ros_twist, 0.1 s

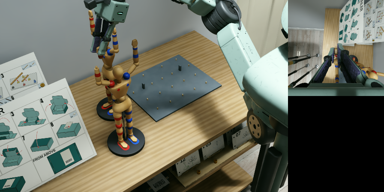R 624 309 447, -3 43 -90, 100 5 -1, 7. Base. Camera -206 700 1058, 63 -40 -66, -57 -82 -5

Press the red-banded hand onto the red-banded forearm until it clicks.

twist: {linear: {x: 0.003, y: 0.006, z: -0.001}, angular: {x: 0.00, y: 0.00, z: 0.00}}
gripper: {position: 0.000}
cmd_vel: {linear: {x: 0.000, y: 0.000}, angular: {z: 0.00}}
